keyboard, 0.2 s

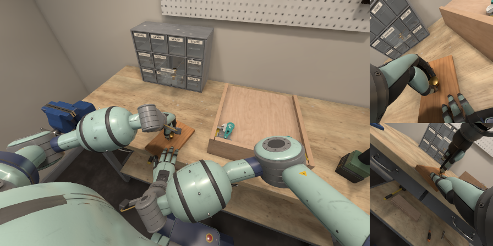R -77 555 228, 2 97 25, 12 -25 96, 30, tips 56 104 74, 27 144 96, 5 153 102, -17 145 97. L -64 486 380, -1 100 0, -22 0 -98, 23, tips 15 -27 124, 24 -65 126, 6 -64 125, -10 -43 56. Camera 534, 0 74 67, 100 0 0

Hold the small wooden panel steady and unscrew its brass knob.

R> x15 L> a1 r1 e2 x1 thumb -2 16 4 index 2 -10 2 middle 0 -6 2
